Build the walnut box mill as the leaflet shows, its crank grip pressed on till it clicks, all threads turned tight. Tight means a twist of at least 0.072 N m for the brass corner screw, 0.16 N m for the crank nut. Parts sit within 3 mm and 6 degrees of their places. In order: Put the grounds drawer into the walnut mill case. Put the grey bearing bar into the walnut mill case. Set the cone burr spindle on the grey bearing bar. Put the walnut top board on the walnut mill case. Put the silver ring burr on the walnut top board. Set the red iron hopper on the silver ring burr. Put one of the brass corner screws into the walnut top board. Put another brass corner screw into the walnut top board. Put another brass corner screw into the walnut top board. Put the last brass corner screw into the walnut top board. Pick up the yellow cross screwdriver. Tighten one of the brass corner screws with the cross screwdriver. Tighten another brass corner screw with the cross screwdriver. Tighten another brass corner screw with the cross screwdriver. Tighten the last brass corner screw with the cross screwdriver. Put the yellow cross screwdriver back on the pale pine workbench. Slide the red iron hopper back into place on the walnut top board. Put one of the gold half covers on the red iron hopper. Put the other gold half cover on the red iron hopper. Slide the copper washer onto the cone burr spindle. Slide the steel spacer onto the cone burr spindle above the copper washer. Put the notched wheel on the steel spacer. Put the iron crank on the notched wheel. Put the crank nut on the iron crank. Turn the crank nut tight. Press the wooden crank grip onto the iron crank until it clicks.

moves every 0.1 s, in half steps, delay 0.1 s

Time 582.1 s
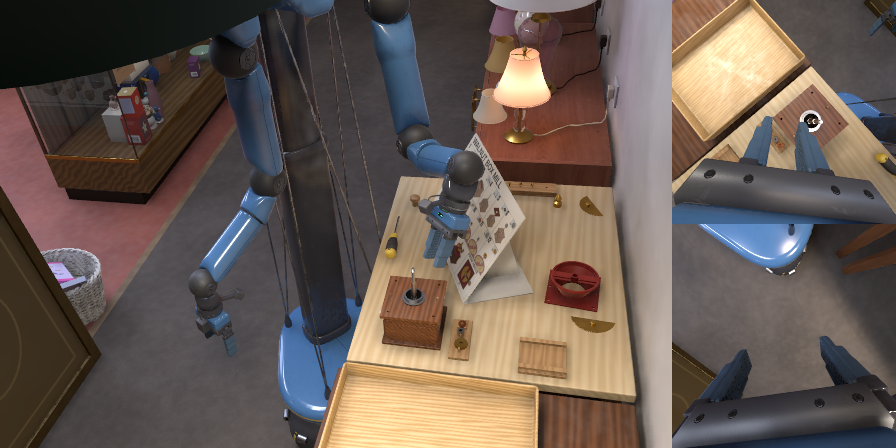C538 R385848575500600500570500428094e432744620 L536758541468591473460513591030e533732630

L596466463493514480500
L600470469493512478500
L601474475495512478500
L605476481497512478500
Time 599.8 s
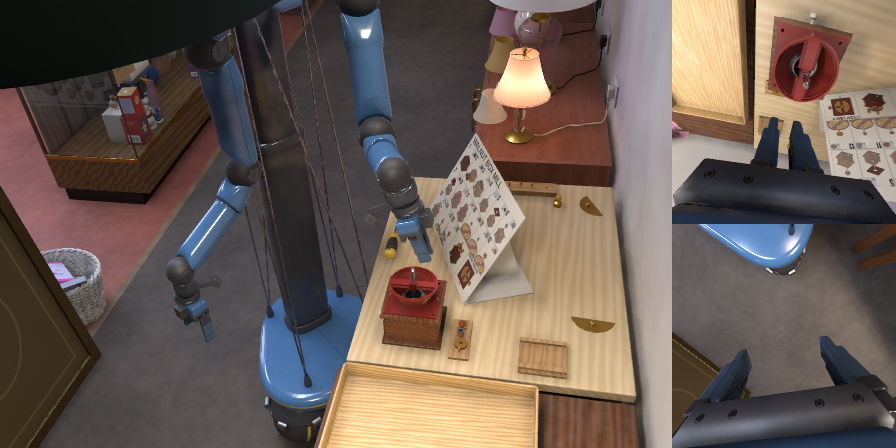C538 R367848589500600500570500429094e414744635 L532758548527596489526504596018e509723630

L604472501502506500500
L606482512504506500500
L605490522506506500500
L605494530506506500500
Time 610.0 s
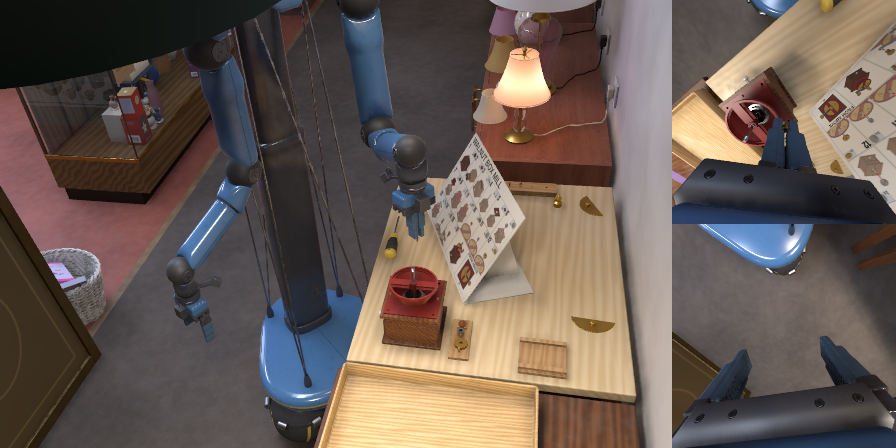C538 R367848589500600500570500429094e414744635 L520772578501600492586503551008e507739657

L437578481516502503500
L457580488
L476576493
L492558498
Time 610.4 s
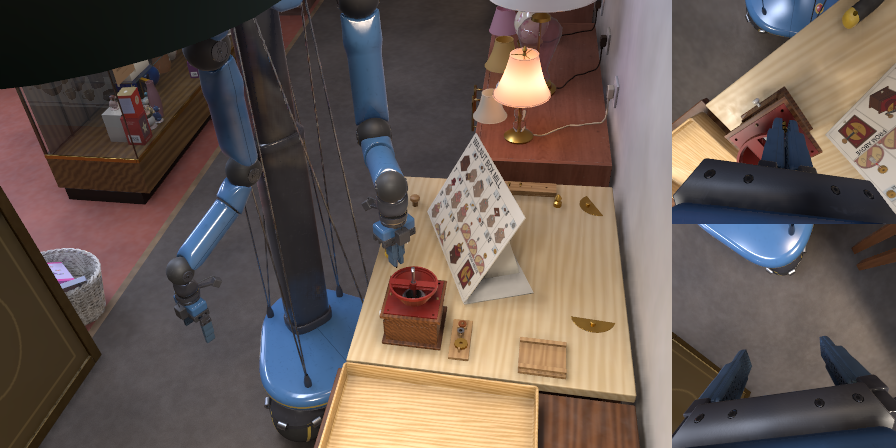C538 R367848589500600500570500429094e414744635 L510789574500600500586500551008e504738654

L500536500
L502518500
hold
hold
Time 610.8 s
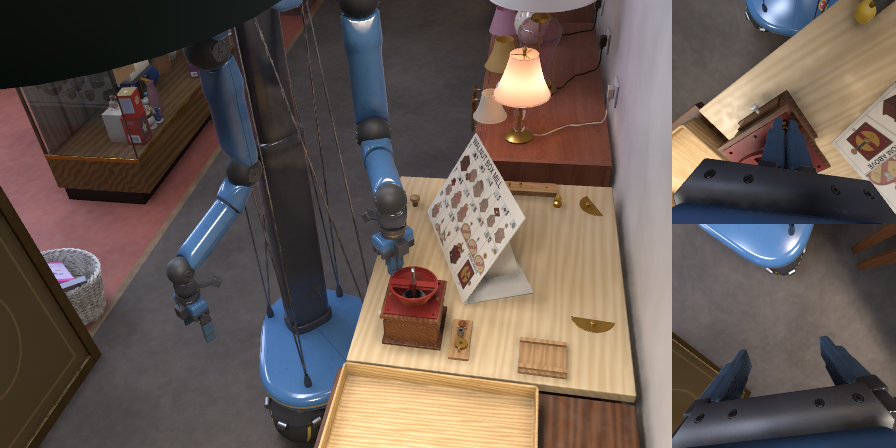C538 R367848589500600500570500429094e414744635 L510794574500600499586501551008e504738655

hold
L500502502
L500504502502500502500
L502508500
L502510500
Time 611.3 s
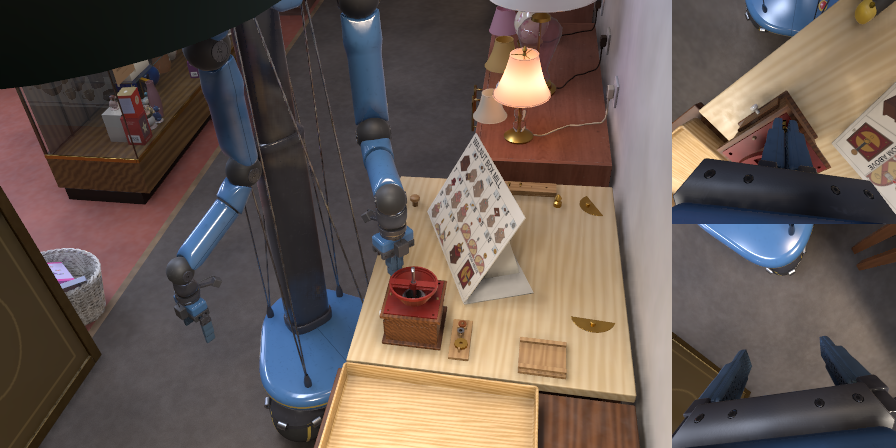C538 R367848589500600500570500429094e414744635 L510795574499600500586501551008e504738654

L500512500
L500512500
L500512500
L500512502
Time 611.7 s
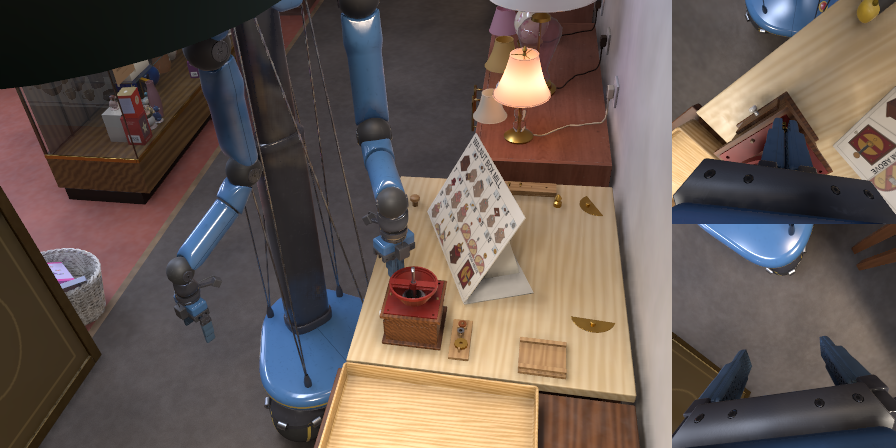C538 R367848589500600500570500429094e414744635 L510797574499600500586501551008e504738654

L500512500
L500512500
L500508500
hold
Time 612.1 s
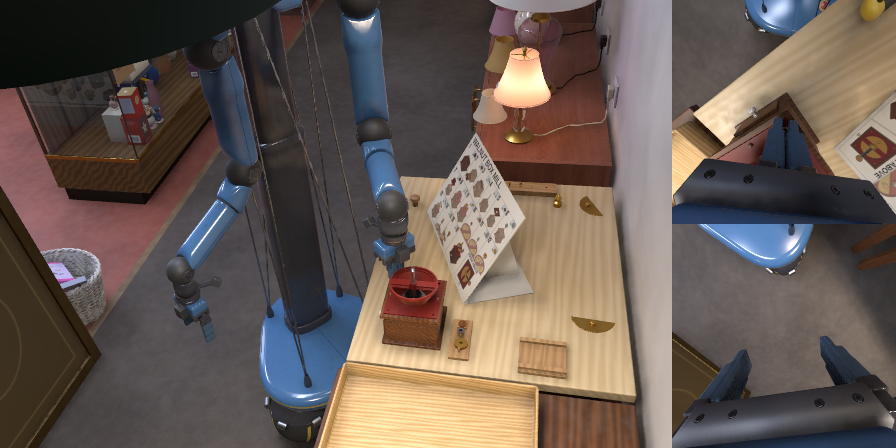C538 R367848589500600500570500429094e414744635 L510800574499600500586501551008e504738654

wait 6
L500500500500500500510
hold
hold
hold
hold
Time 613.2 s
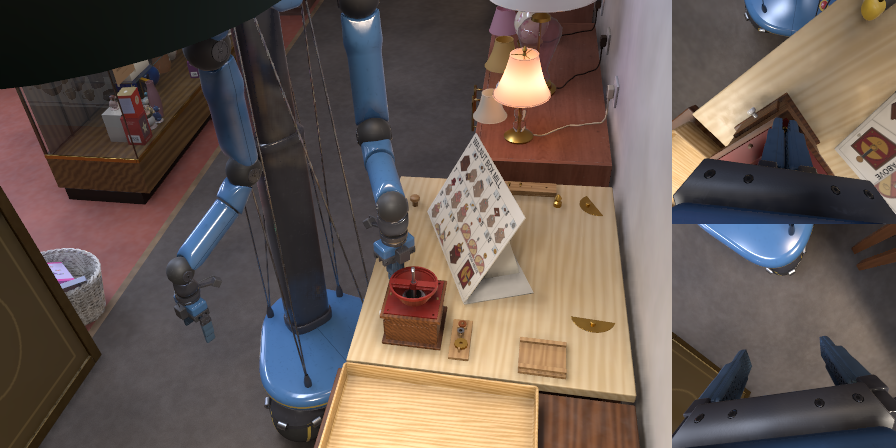C538 R367848589500600500570500429094e414744635 L510800574499600500586501551018e504738654

hold
L500500500
L500488502
L500472502
L502454504
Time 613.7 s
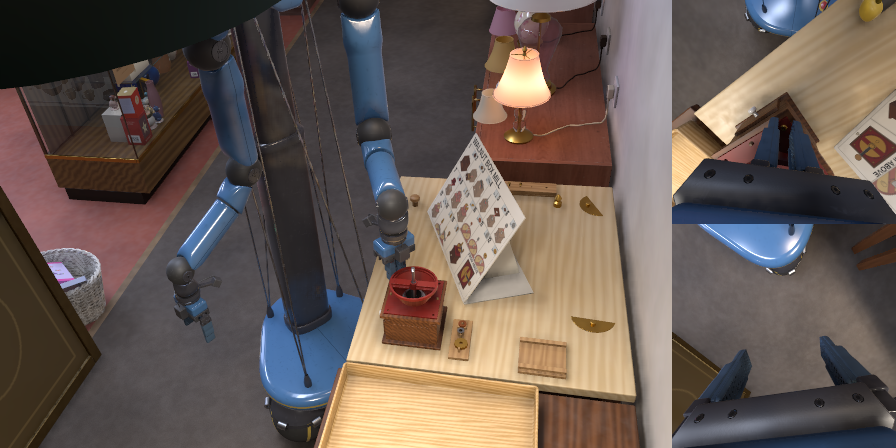C538 R367848589500600500570500429094e414744635 L510796575499600500586501551018e504738655

L508440508
L521426521494498500500
L532418534488496499500
L544422544484492497500
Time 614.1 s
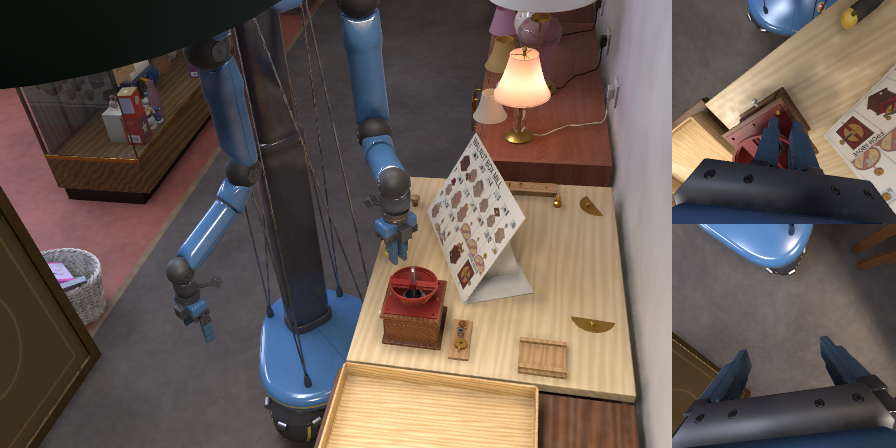C538 R367848589500600500570500429094e414744635 L514780579499600495585503552018e505740659

L553430553480490495500
L559438559480488495500
L561444561482488495500
L565450563484486493500
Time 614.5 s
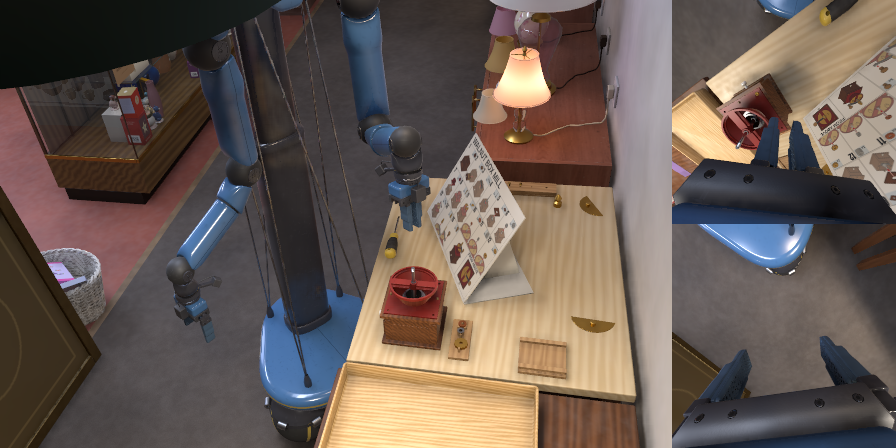C538 R367848589500600500570500429094e414744635 L526766591504598480581509558018e506743672

L569456566484486491500
L570462570487486489500
L570466572489484487500
L572470574491484487500
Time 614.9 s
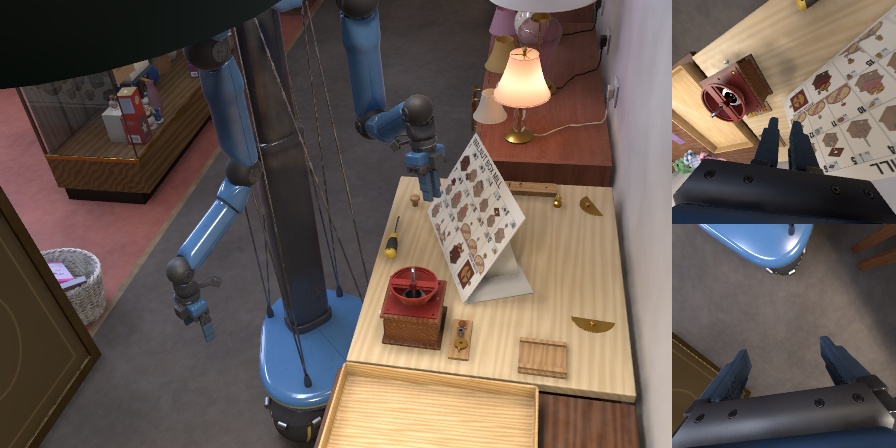C538 R367848589500600500570500429094e414744635 L541756606513595470575510566018e504744684

L574474574493484488500
L576478576497484486500
L576484578499484486500
L576488580501482488500
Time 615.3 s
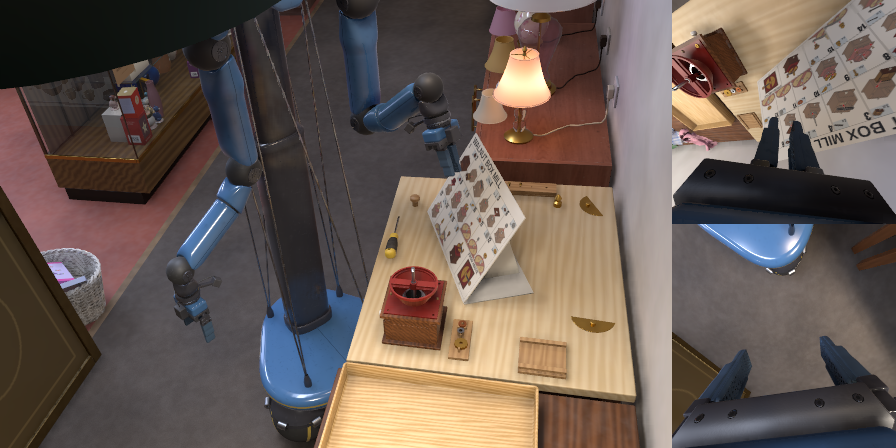C538 R367848589500600500570500429094e414744635 L558751623525591468568507573018e500744690

L576492580505482488500
L578496580507482490500
L578500582508482492500
L576506584508482494500
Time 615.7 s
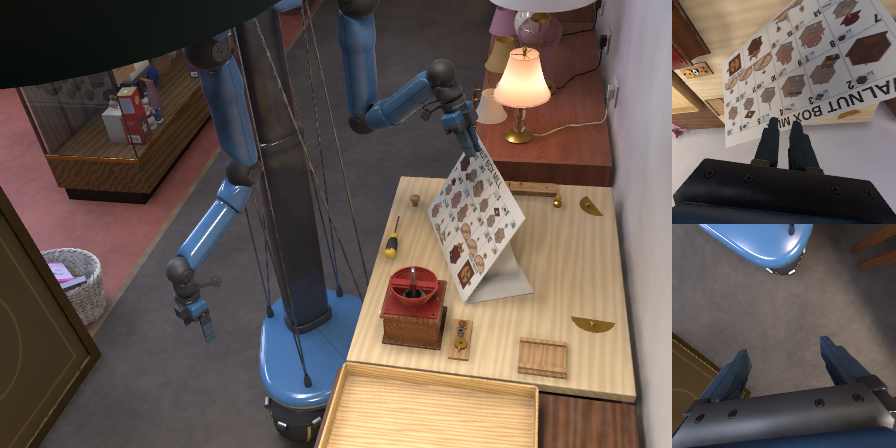C538 R367848589500600500570500429094e414744635 L574749641535591476558500582018e499744689

L574512582510482497500
L574518582510482501500
L572522582510482503500
L570530582510484507500
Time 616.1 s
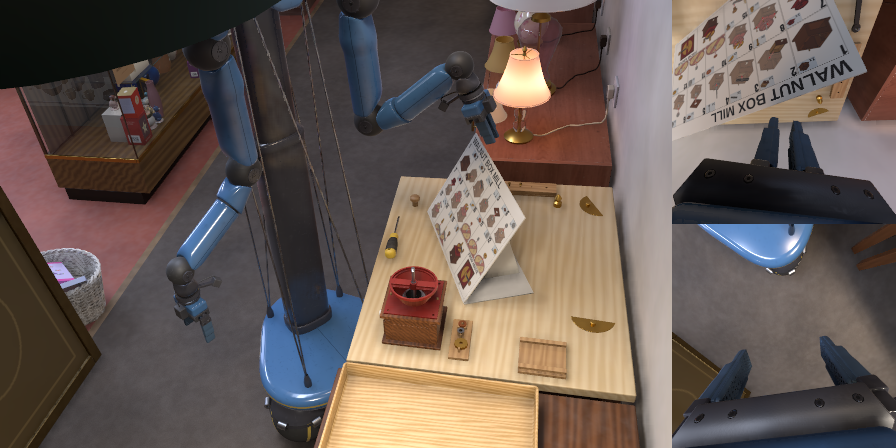C538 R367848589500600500570500429094e414744635 L589752658537592486547494588018e505744686

L568536580510484509500
L566544578509484511500
L562552573507484512500
L556562569505486514500
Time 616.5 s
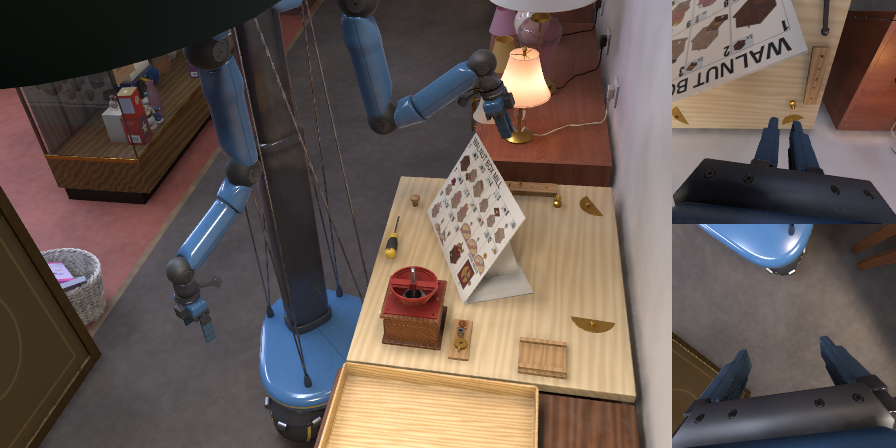C538 R367848589500600500570500429094e414744635 L603761675530595496537493593018e516743686

L553570563503486516500
L547578557503486516500
L539586552503486518500
L532594544501488520500
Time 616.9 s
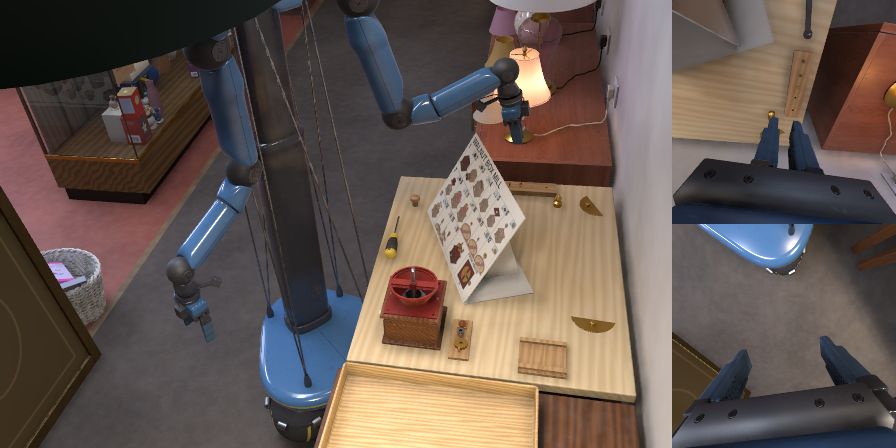C538 R367848589500600500570500429094e414744635 L614778688517598500528495596018e526741688

L526598533499488520500
L519602525499490522500
L511602519499492520500
L507594512499494510500
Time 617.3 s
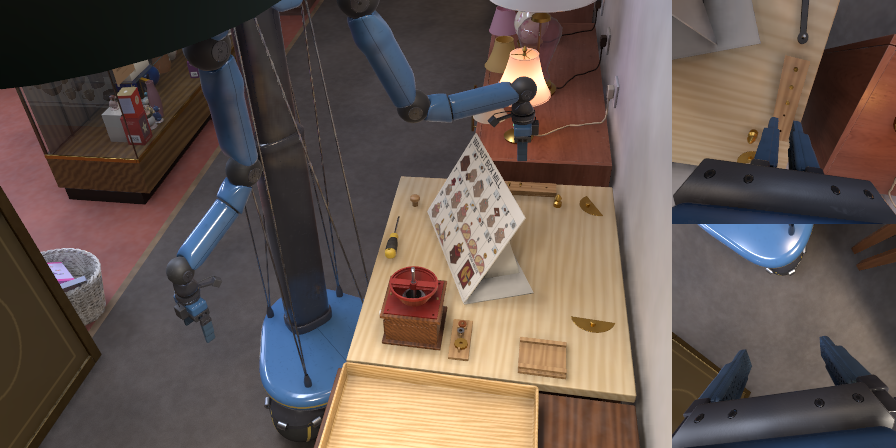C538 R367848589500600500570500429094e414744635 L618799694501600500521500598018e538737690

L504582506
L500560502502500500500
L500536500
L500516500
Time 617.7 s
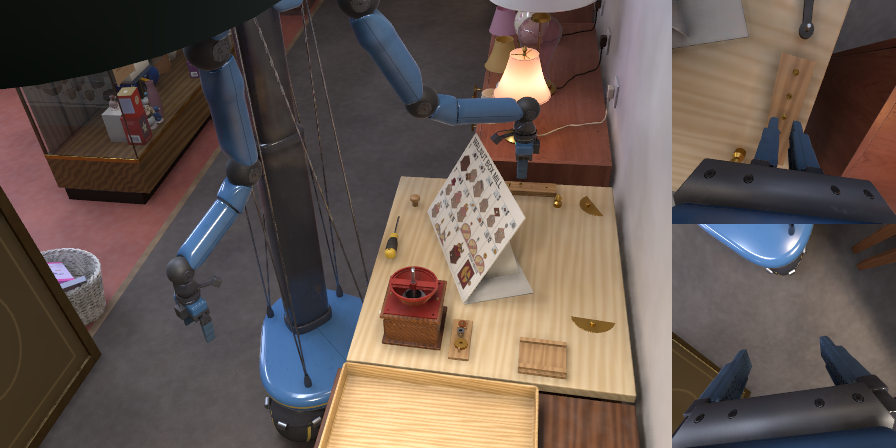C538 R367848589500600500570500429094e414744635 L619813695500600500520500598018e542735690

L500506500
hold
hold
L498518500
L498536500
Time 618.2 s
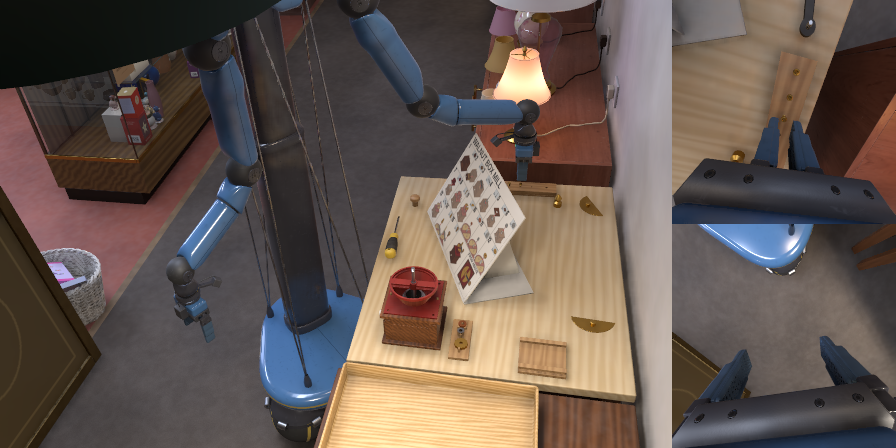C538 R367848589500600500570500429094e414744635 L619814695500600500520500598018e542735690

L500536500
L500526500
L500514500
hold
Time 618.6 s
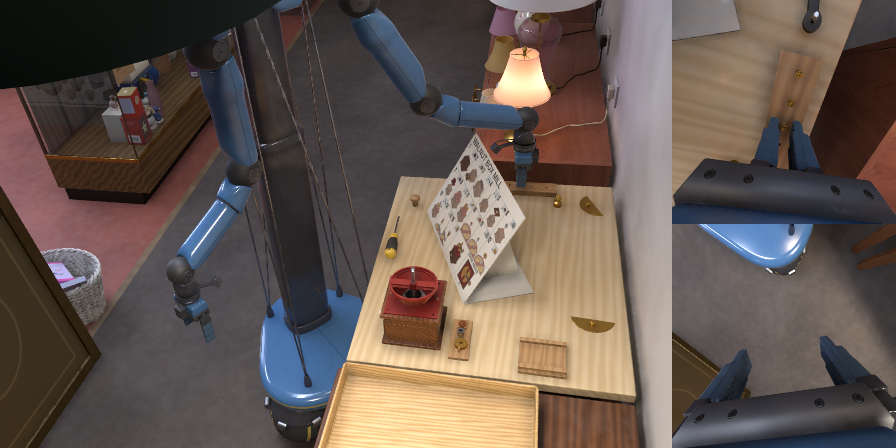C538 R367848589500600500570500429094e414744635 L618821695500600500520500598018e544734690

hold
L498502500500500500482
hold
hold
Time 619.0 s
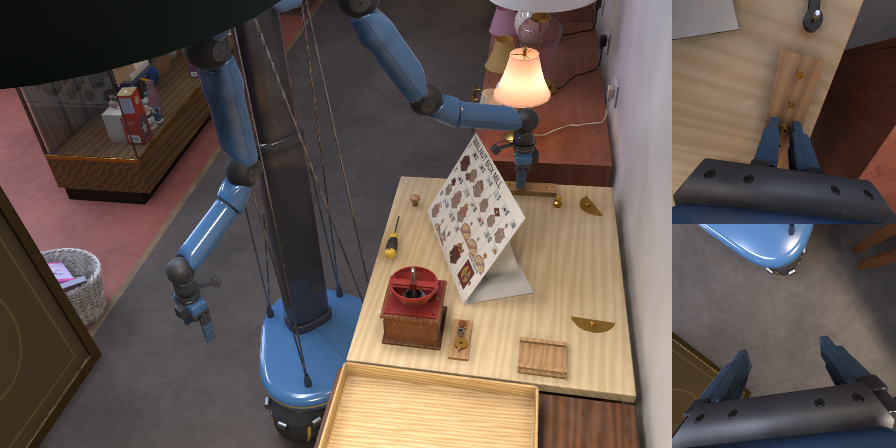C538 R367848589500600500570500429094e414744635 L618821695500600500520500598018e544734690

hold
hold
hold
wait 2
L500488500
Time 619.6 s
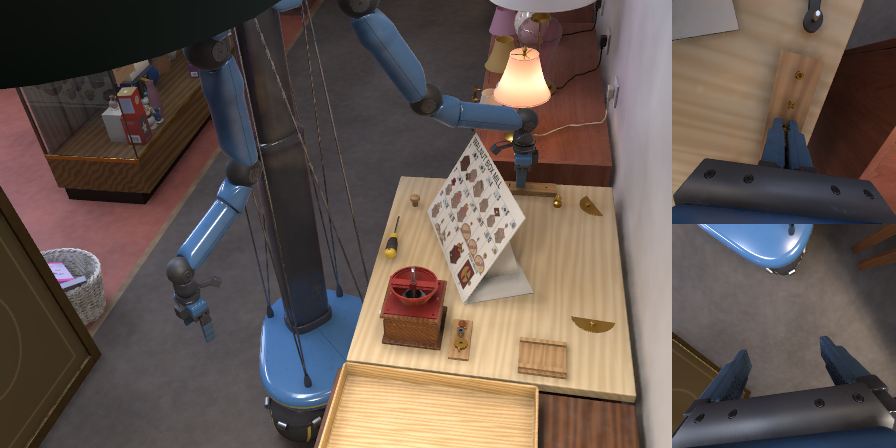C538 R367848589500600500570500429094e414744635 L618821695500600500520500598008e544734690

L504474500
L522466495
L543462484500498500500
L556456463500496500500
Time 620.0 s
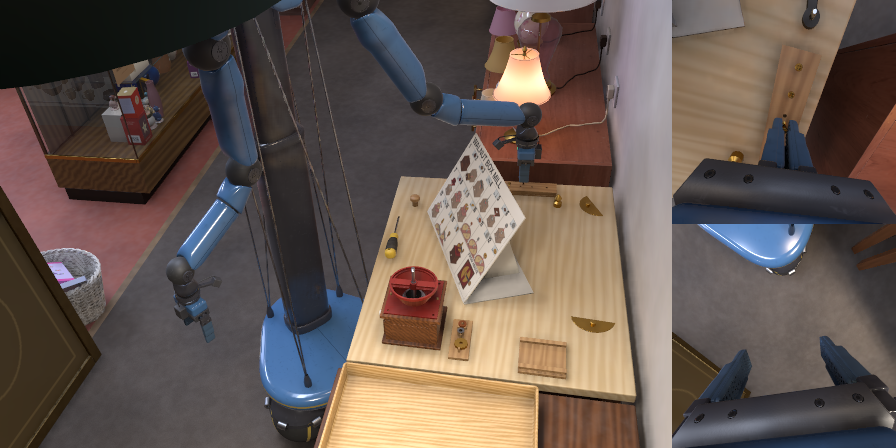C538 R367848589500600500570500429094e414744635 L623814693500600500520500598008e547732689

L561452441500494500500
L554454423500492500500
L543456412500492500500
L531458407500492500500
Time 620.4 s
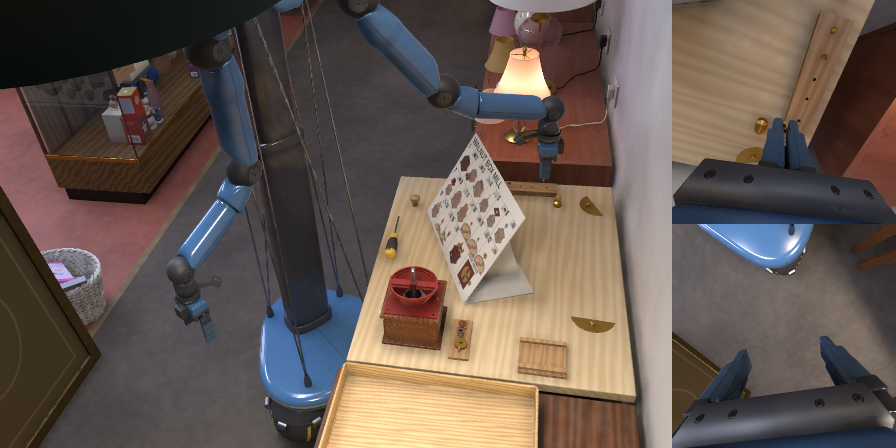C538 R367848589500600500570500429094e414744635 L635803677500600501514499599008e558725683

L525460405498492500500
L517462403498492500500
L509464400500490500500
L503466400500490500500
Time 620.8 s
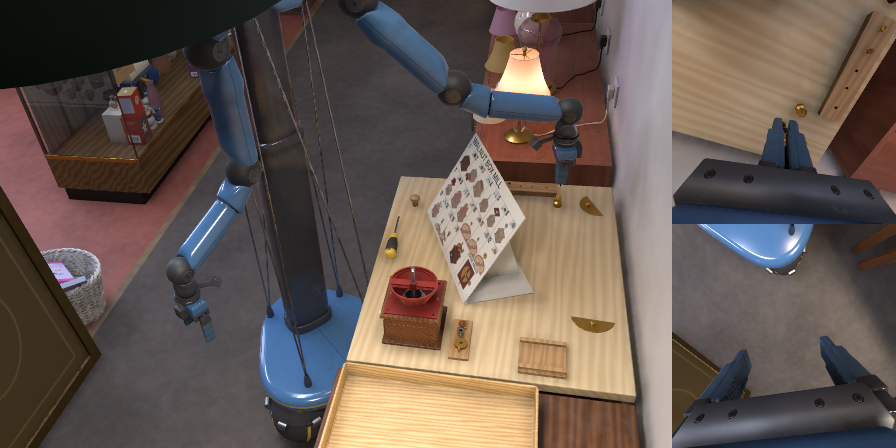C538 R367848589500600500570500429094e414744635 L639795656500600501507499600008e563719673

L497468400498492500500
L491468397498492500500
L485470399500490500500
L479470401500490500500
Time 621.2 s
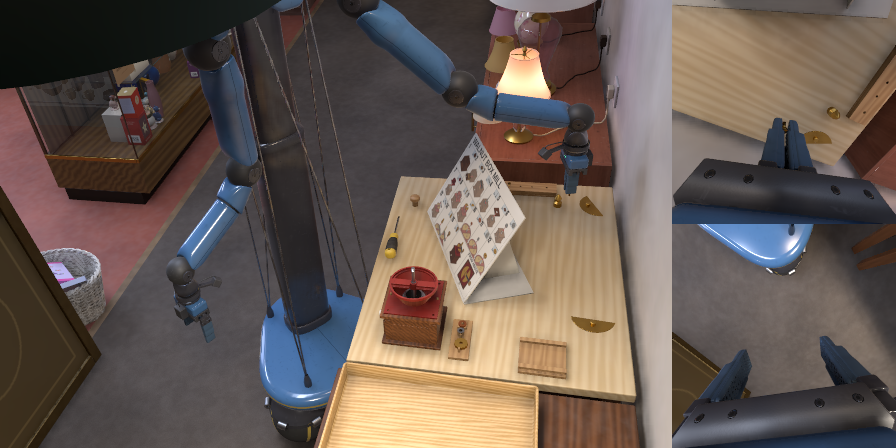C538 R367848589500600500570500429094e414744635 L637787633500600501500499600008e564714662

L473472400500492500500
L469472402498492500500
L463474404498492500500
L459476406500492500500
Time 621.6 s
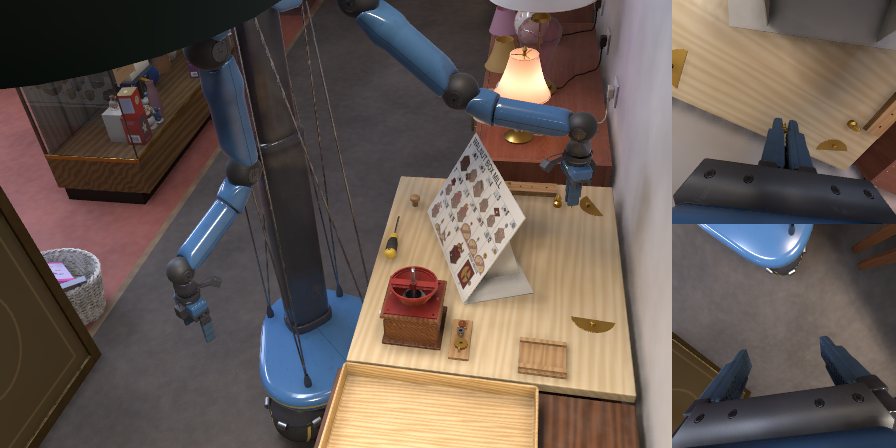C538 R367848589500600500570500429094e414744635 L630781611500600500494500600008e562711652

L455476406500490500500
L451478409500490500500
L447478411498492500500
L440480415498492500500
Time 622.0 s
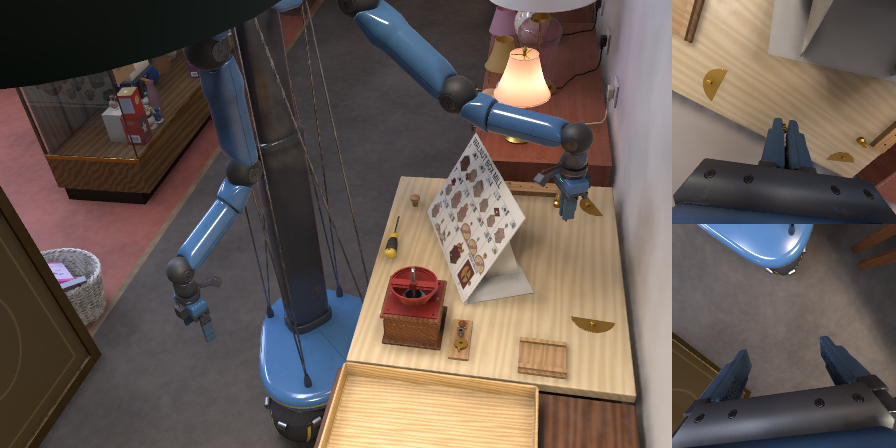C538 R367848589500600500570500429094e414744635 L620776591501600500487500599008e558708641

L436480417500492500500
L434480420500492500500
L430482422500492500500
L426486426498490500500
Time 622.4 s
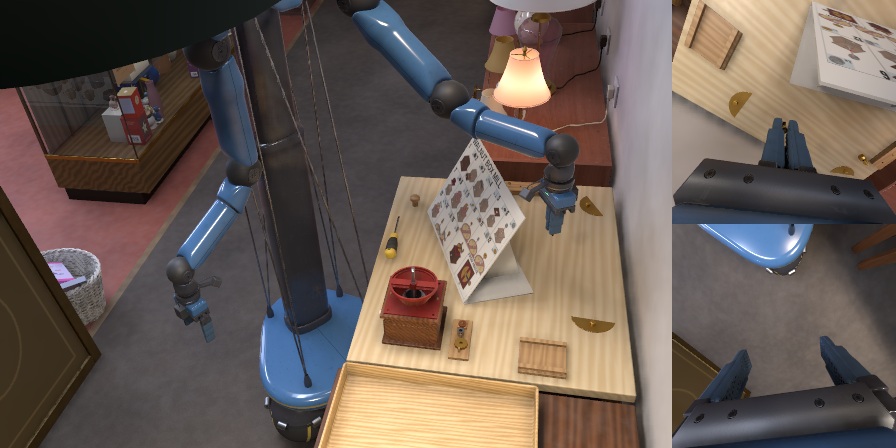C538 R367848589500600500570500429094e414744635 L605771573501600500480500598008e551705632

L422486428498490502500
L419486432500492502500
L417488436500492500500
L413490439500492500500
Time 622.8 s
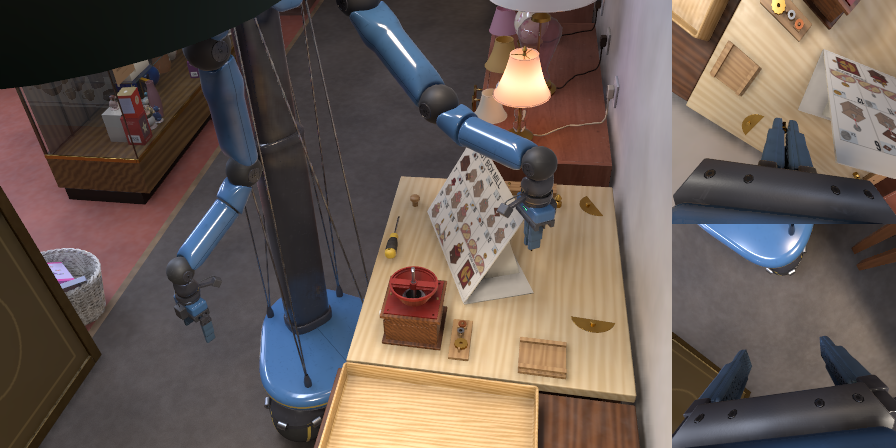C538 R367848589500600500570500429094e414744635 L587768557501600500474500596008e543704624

L409492443500492500500
L407492449498490500500
L404494453498490500500
L402498459500492502500
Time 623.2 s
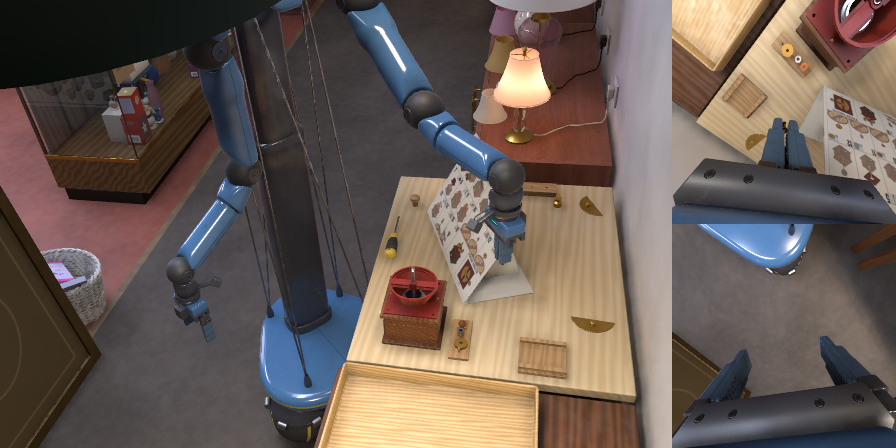C538 R367848589500600500570500429094e414744635 L566767546501600500467501594008e533704619

L402500461500492502500
L400504467500492500500
L397506473500492500500
L397510481500492500500
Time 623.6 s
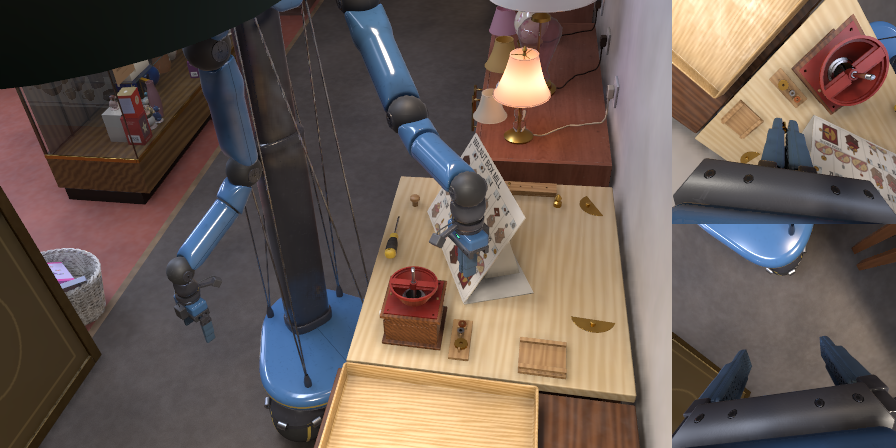C538 R367848589500600500570500429094e414744635 L544767538501600500461500592008e522704615

L395514484498490500500
L396522493498490500500
L398528501500492502500
L403538511500492502500
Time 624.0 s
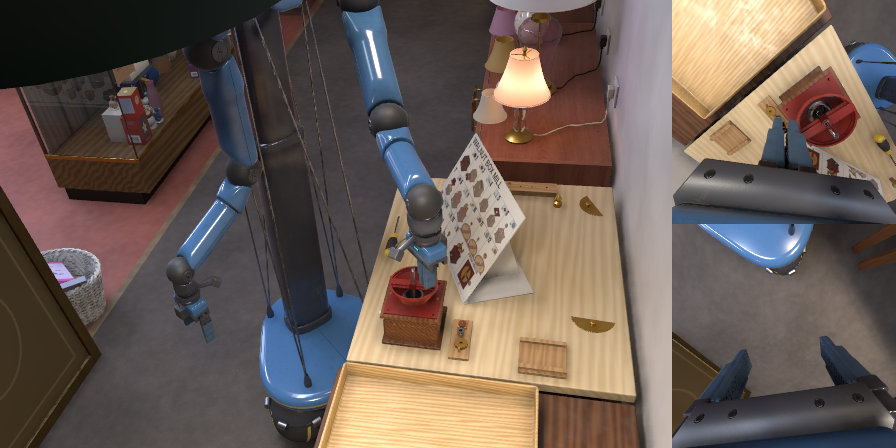C538 R367848589500600500570500429094e414744635 L521771536501600499454501589008e511708616

L411548521500492500500
L428558532500494500500
L448562541
L470562540500498502500
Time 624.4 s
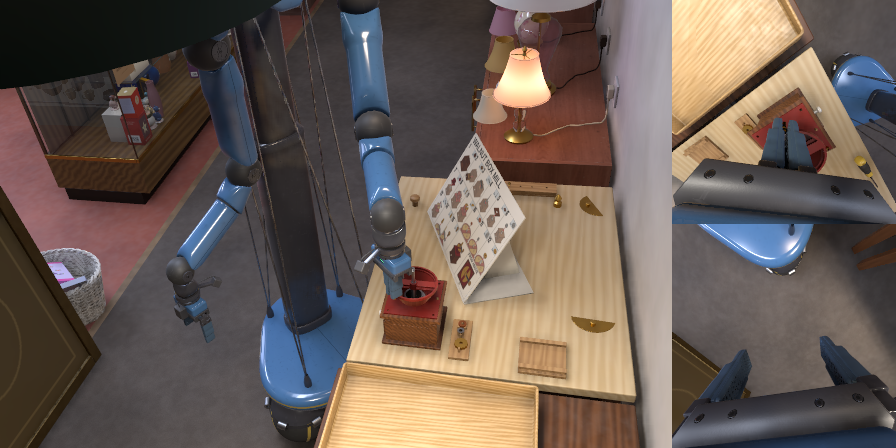C538 R367848589500600500570500429094e414744635 L505783543501600500451501587008e503717623

L486556535
L495546520
L500534506
L500518500
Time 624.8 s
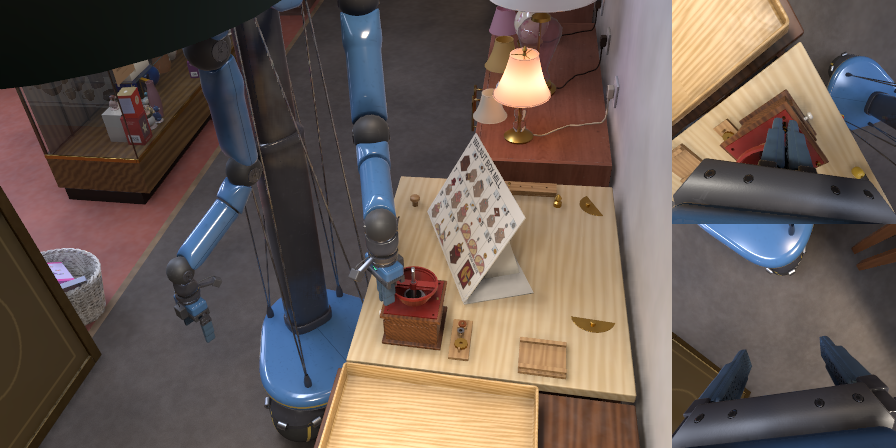C538 R367848589500600500570500429094e414744635 L503793548500600500450501587008e502720626

hold
hold
L500500502
hold
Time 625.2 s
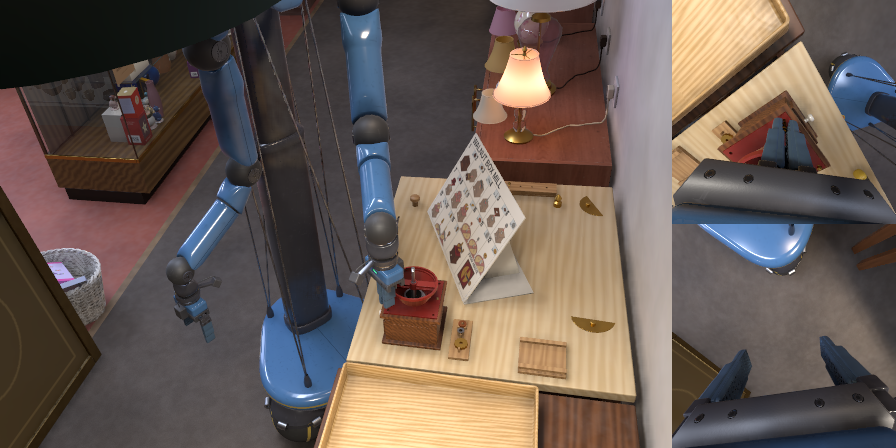C538 R367848589500600500570500429094e414744635 L503794547500600499450501587008e502720626

L500504500498500498500
L500506500
L500510500
L500512500
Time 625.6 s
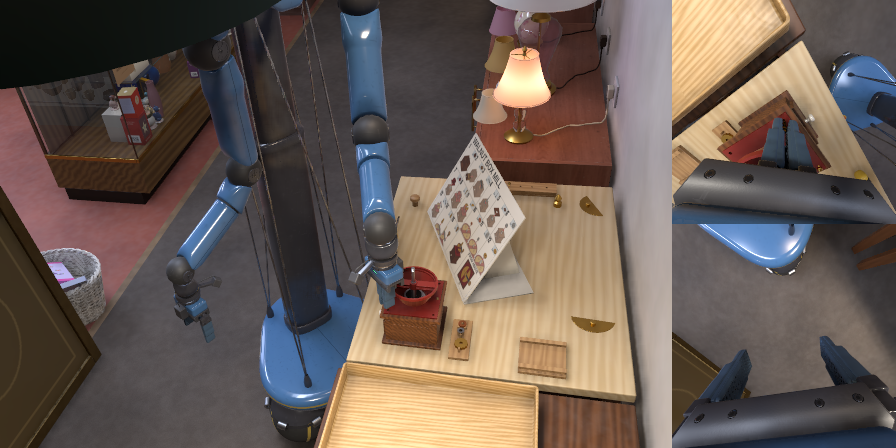C538 R367848589500600500570500429094e414744635 L503795547501600499450502587008e502721627

L500512500
L502512500
L502512500
L500512500
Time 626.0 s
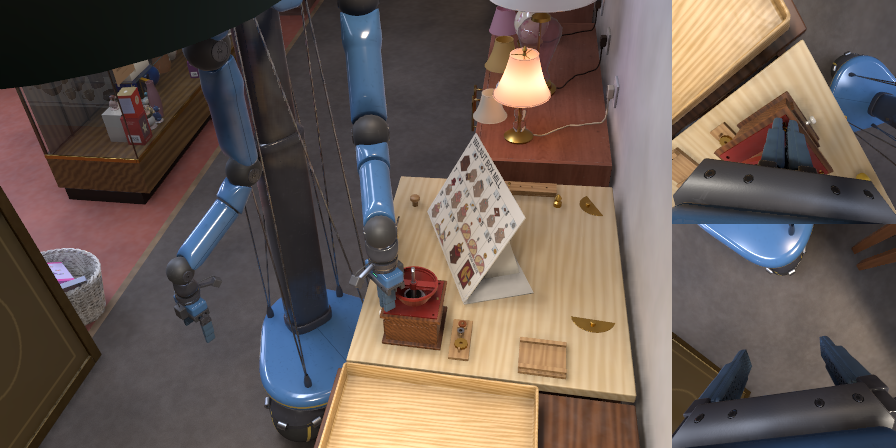C538 R367848589500600500570500429094e414744635 L503798547501600499450502587008e502720626

L500512500
L500512500
L500508500
hold
